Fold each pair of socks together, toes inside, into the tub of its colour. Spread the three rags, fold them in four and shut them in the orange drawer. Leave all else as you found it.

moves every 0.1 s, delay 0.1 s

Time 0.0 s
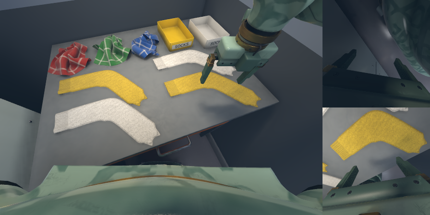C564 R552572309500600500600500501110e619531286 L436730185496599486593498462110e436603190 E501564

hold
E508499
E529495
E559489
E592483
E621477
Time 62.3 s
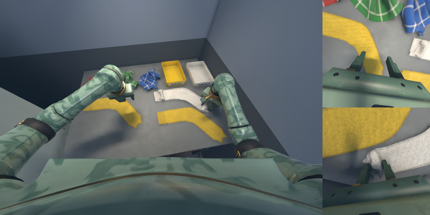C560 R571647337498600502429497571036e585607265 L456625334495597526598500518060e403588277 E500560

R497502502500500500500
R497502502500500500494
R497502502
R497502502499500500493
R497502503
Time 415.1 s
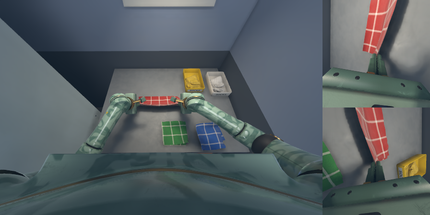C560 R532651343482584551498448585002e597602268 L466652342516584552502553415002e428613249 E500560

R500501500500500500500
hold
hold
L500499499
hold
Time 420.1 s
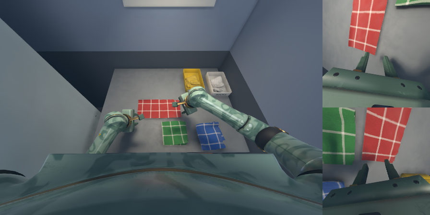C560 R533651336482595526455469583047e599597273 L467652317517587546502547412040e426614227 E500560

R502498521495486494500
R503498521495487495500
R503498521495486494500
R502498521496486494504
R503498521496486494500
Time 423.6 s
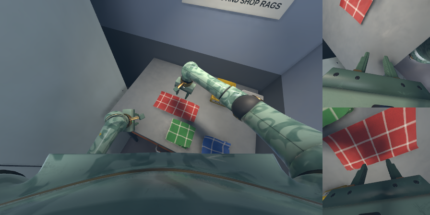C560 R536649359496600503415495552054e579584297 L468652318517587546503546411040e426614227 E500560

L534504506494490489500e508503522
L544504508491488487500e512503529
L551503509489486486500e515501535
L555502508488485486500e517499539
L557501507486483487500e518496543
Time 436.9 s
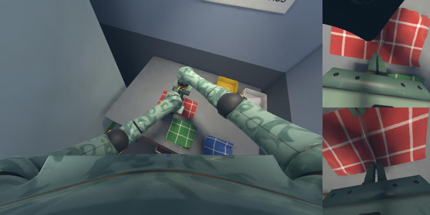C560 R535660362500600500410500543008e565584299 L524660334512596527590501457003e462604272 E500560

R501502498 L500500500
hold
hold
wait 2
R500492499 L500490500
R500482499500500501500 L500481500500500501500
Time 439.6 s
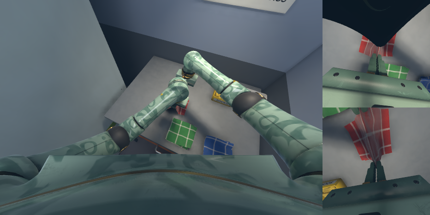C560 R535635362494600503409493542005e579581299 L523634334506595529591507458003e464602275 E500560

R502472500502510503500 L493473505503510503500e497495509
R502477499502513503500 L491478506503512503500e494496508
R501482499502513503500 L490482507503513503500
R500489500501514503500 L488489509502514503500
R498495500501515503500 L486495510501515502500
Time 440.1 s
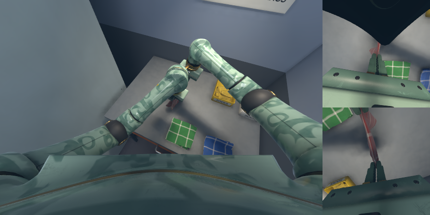C560 R536622361489599508418486556005e585579299 L519621337507594533582514445003e462599280 E500560

R496498500501516502495 L485497511501516502500
R495499500501516502500 L484498512502516502500
R494499500501515503500 L484499513502516502500
R494499500501515503500 L483499514501516502500
R494498500501516502500 L483499514501516502500
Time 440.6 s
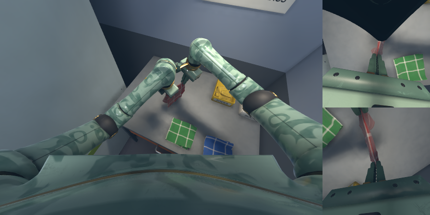C560 R534620362487598513438482576004e586579298 L512620343512594533562519424003e452597285 E500560

R493499500501516502500 L484499514501516501500
R493499499502516502500 L485500514502516501500
R492499499502515502500 L486500513502515501500
R492500499502516501500 L486500513502516501500
R491500499502516501500 L486499514502516501500
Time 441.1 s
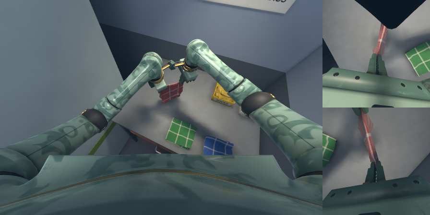C560 R530620362488597519463478590004e585580298 L503620350519593531538522410003e442594289 E500560

R490500499502515501500 L487499515502516501500
R490499499501515502500 L487499515502516501500
R489499498501516502500 L487499515502516501500
R489499498502515502500 L488500514501515501500
R493500499501509501500 L493499509501509500500
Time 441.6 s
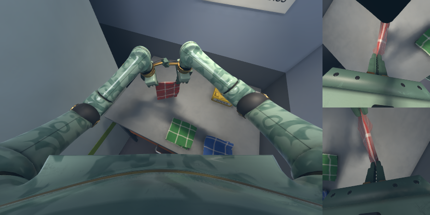C560 R525620361491597524491475596004e581582298 L496620358525593527509525404003e435590292 E500560

hold
R500499500500501500500
hold
L500500499
hold
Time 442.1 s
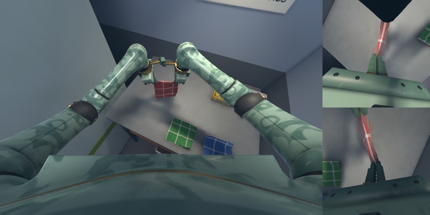C560 R523620361493596526499474597004e580582298 L494619360527593526502526404003e434589293 E500560

hold
hold
hold
hold
Le506504498
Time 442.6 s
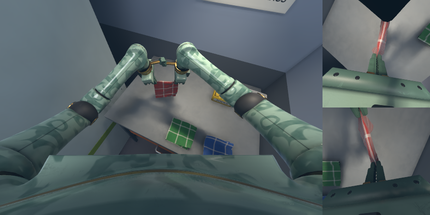C560 R523620361493596526499474597004e580582298 L495619360527593526502526404003e434589293 E500560

Le516511493
L501500499500501501500e524515489
Le528514487
Le529512487
R500500499 Le526509489
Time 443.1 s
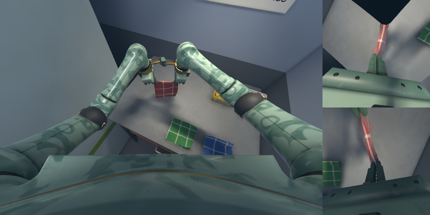C560 R523620361493596525499474597004e580582298 L495619360527593525501526403003e443594289 E500560

hold
hold
hold
hold
hold
hold
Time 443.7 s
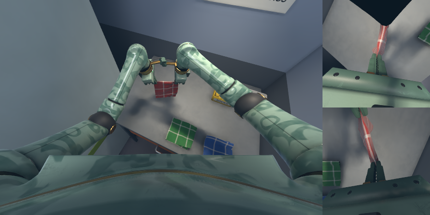C560 R523620361493596525499474597004e580582298 L495619360527593525501526403003e450596286 E500560

hold
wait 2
B499501499
B494505494
B486511486
B478518478
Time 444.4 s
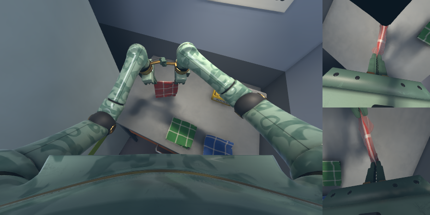C560 R523620360493596525499475597004e580582299 L495620360527593525501526403003e450596286 E500560

L498498497 B470524471
B465528465
B461531461
B460533459
B459534458
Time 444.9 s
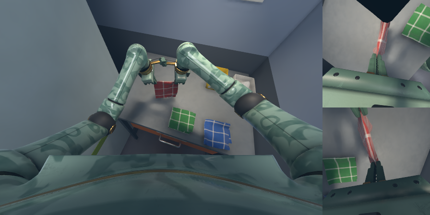C560 R523620361493596526499474597004e580582302 L494619360527593525501526404003e450596288 E500560

B459534457
B461532460
B465529465
B470525470
B476520475
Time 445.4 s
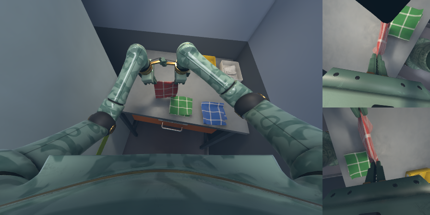C560 R523620361493596526499474597004e580582301 L495619360527593526501526404003e450596288 E500560

B483513483
B491506492
hold
hold
hold
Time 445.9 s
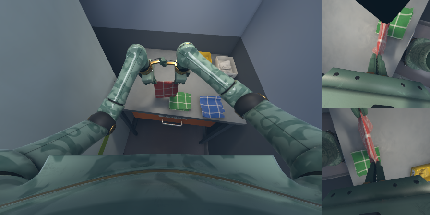C560 R523620361493596526499474597004e580582298 L494619360527593526501526404003e449596286 E500560

L500499499
hold
hold
hold
hold
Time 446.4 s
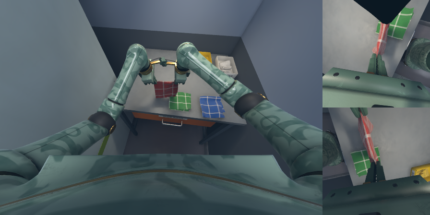C560 R523620361493596526499474597004e580582298 L495619360527593525501526403003e450596286 E500560

R491499517501502500500 L491499521501502500500
R483499533501503500500 L483499541501503500500
R478499537501504500500 L478499546501503499500
R480499530502504500500 L479499538502504499500
R483497521503504500500 L482497527503504500500
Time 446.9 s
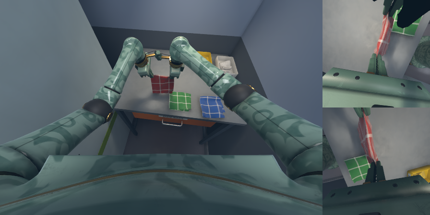C560 R517620372494596526503474597004e570577302 L488620375528593525497526404003e448588294 E500560

R485497515503504500500 L484497519503503500500
R487499511502504500500 L487499513502503500500
R490500508502503500500 L489500509501504500500
R493499505502504500500 L492499505501504500500
R495500500502504500500 L495501500502503500500
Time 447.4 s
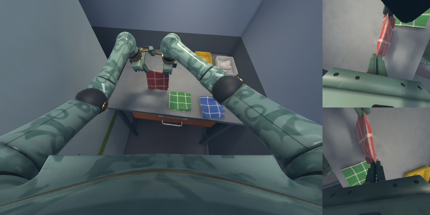C560 R510620380496595530509470595004e558571306 L481619383530592526490530405003e445580300 E500560

R497510489503502499500 L496510488503502500500
R497521477505501499500 L497521477504501499500
R497523472505500499500 L497523472505501499500
R496518474504500500500 L497518474505500499500
R496516475504500500500 L497515475504500499500
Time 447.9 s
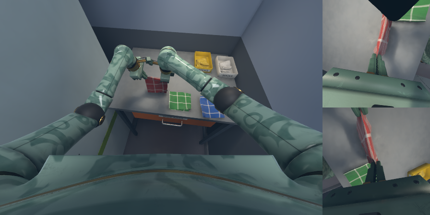C560 R507627371498593537511464592004e561579302 L479627375531590531488536408003e440591292 E500560

R497515476505500499500 L497515476504500499500
R497516476505500499500 L497516475505500500500
R497517475505500499500 L497517474505501499500
R496518474504500499500 L496518475504501499500
R496519474504500499500 L496520474504500499500e492517468
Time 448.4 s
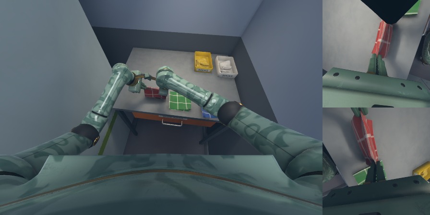C560 R506636358499589545511456589004e567589294 L477635362533586539489544411003e433603277 E500560

R496520474505500500500 L496520474505500500500
R497520473506500500500 L497520473506500499500
R497521471506500499500 L497521471506500499500
R496522470506500499500 L496522470506500499500
R495524468507500499500 L495524468506500499500
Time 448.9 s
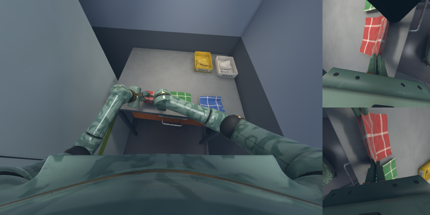C560 R504647344500585553511447584004e570598285 L475646348534582547490553416003e428611258 E500560

R495523467507500499500e502513481 L496524467507500499500
R496518473505500499500 L497519473505500500500
R498512481503500500500 L497512481503500500500
R499507489502500500500 L498507489502500500500
R499505493502500499500 L499504493502500500500
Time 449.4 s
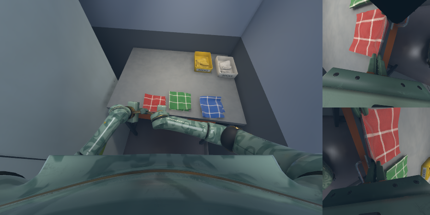C560 R502657331500580560510440579004e571604276 L474656334534577554490560421003e423613240 E500560

L500502497502500500500
R500500499501500500500
L500500500
hold
hold
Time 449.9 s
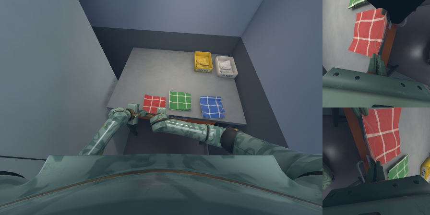C560 R502657329501578562510438578004e571605275 L474657333535576555490562422003e422613238 E500560

hold
hold
L499500501
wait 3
R500500500500500500510 L500499499500500500510
R500500500500500500505 L500499499500500500506
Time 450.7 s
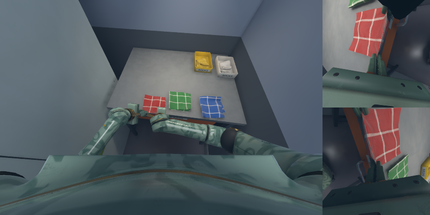C560 R502657329501578562510438578004e571605275 L473657333535576555490562422005e422613238 E500560

hold
L500500500
hold
hold
R500500499500500500509 L500499500500500500510
hold
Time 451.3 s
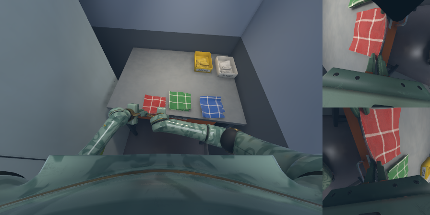C560 R502658329501578562510438578008e571605275 L473657333535576555490562422008e422613238 E500560

hold
hold
R500499500500500500509 L500500499500500500508
R500499499
hold
hold
